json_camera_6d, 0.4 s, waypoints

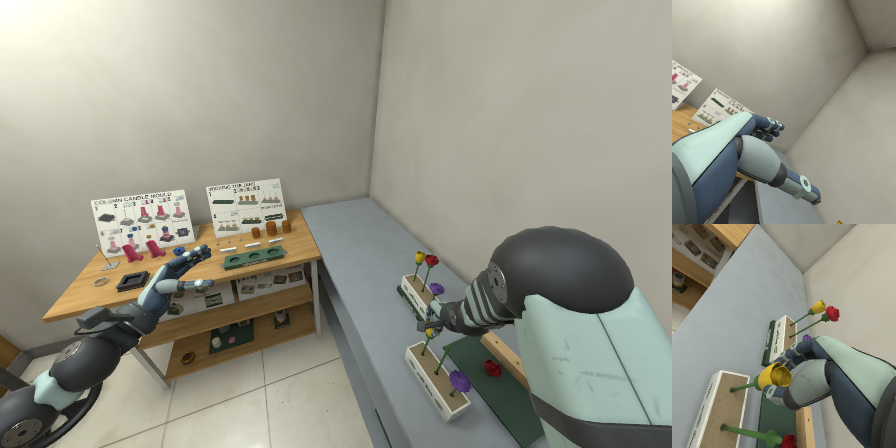R 270 286 625, 0 85 52, 15 -52 84, 27, tips 13 20 104, 20 59 105, 4 60 105, -9 36 48. L -263 83 452, 87 -33 36, 49 57 -66, 81, tips 13 10 103, 18 -89 104, 3 -89 105, -11 -90 102. Base. Camera 770, 0 -85 -53
{"right": {"position": [0.270, 0.286, 0.625], "rotation": [-0.988, -0.084, 0.128, 0.153, -0.518, 0.842], "gripper": 0.027, "thumb": [0.013, 0.020, 0.104], "index": [0.020, 0.059, 0.105], "middle": [0.004, 0.060, 0.105], "ring": [-0.009, 0.036, 0.048]}, "left": {"position": [-0.263, 0.083, 0.452], "rotation": [-0.014, -0.750, -0.661, 0.487, 0.573, -0.660], "gripper": 0.081, "thumb": [0.013, 0.010, 0.103], "index": [0.018, -0.089, 0.104], "middle": [0.003, -0.089, 0.105], "ring": [-0.011, -0.090, 0.102]}, "base": [0.000, 0.000, 0.000]}

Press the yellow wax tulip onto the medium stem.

{"right": {"position": [0.270, 0.300, 0.628], "rotation": [-0.988, -0.084, 0.128, 0.153, -0.513, 0.844], "gripper": 0.012, "thumb": [0.017, 0.056, 0.088], "index": [0.018, 0.040, 0.099], "middle": [0.005, 0.040, 0.097], "ring": [-0.008, 0.037, 0.047]}, "left": {"position": [-0.263, 0.083, 0.452], "rotation": [-0.013, -0.749, -0.662, 0.486, 0.574, -0.659], "gripper": 0.081, "thumb": [0.013, 0.010, 0.103], "index": [0.018, -0.089, 0.104], "middle": [0.003, -0.089, 0.105], "ring": [-0.011, -0.090, 0.102]}, "base": [0.000, 0.000, 0.000]}
